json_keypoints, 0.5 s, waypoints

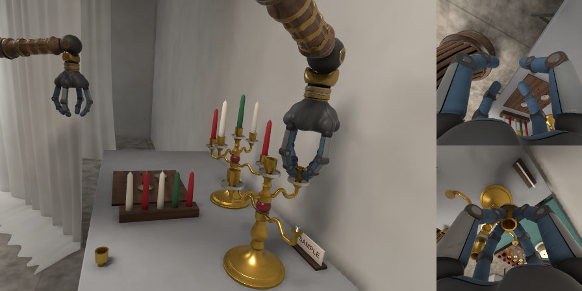R 713 -634 268, -1 1 -100, -36 -93 -1, 25, tips 0 -23 179, 22 -1 178, 0 22 178, -22 -1 179. L 471 359 259, 0 0 -100, 66 75 0, 59, tips 0 40 179, 39 0 179, 0 -39 179, -39 0 179. Camera 93 -936 468, 69 68 -24, 71 -69 11
{"right": {"points": [714.0, -635.7, 388.2, 720.7, -613.2, 268.4, 704.6, -654.8, 268.0], "thumb": [0.0, -22.6, 178.6], "index": [22.1, -0.6, 178.4], "middle": [0.0, 21.6, 178.1], "ring": [-21.9, -0.6, 179.0]}, "left": {"points": [470.8, 359.7, 378.7, 497.3, 389.1, 258.7, 444.9, 329.4, 258.8], "thumb": [0.0, 39.7, 178.7], "index": [39.4, 0.0, 178.9], "middle": [0.0, -39.3, 178.9], "ring": [-39.3, 0.0, 178.9]}}

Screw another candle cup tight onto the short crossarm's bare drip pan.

{"right": {"points": [712.7, -636.5, 388.3, 712.4, -610.9, 268.6, 710.3, -659.8, 268.1], "thumb": [0.0, -25.1, 178.2], "index": [24.4, -0.4, 178.1], "middle": [-0.3, 24.2, 177.6], "ring": [-24.8, -0.3, 178.6]}, "left": {"points": [470.6, 359.5, 378.9, 497.2, 388.7, 258.9, 444.9, 329.1, 259.0], "thumb": [0.0, 40.5, 178.6], "index": [39.3, 0.0, 178.9], "middle": [0.0, -39.2, 178.9], "ring": [-39.3, 0.0, 179.0]}}
